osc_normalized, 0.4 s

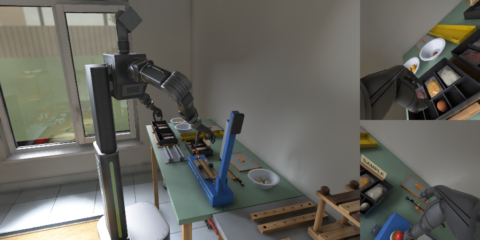R 344 -358 142, 0 0 -100, 94 -34 0, 74, tips 13 -4 105, 20 83 106, 6 83 105, -9 34 55, -18 33 50. L 355 283 90, 1 0 -100, -98 20 -1, 19, tips 13 -17 104, 13 -61 106, 5 -37 62, -8 -34 55, -18 -33 50. Base. Camera -322 -1288 652, 46 83 -32, 87 -49 -2

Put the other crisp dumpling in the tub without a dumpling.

[0.000, 0.000, 0.000, 0.000, 0.000, 0.000, -0.85, 0.000, 0.000, 0.000, 0.000, 0.000, 0.000, 0.000, 0.000, 0.000, 0.000, 0.000, 0.000, 0.000, 0.000, 0.000, 0.095, -0.082, -0.019, 0.001, 0.004, -0.246, 0.46, -0.001, 0.014, 0.000, 0.000, -0.014, 0.000, 0.000, 0.000, 0.000, 0.000, 0.000, 0.000, 0.000, 0.000, 0.000, 0.000, 0.000, 0.000]
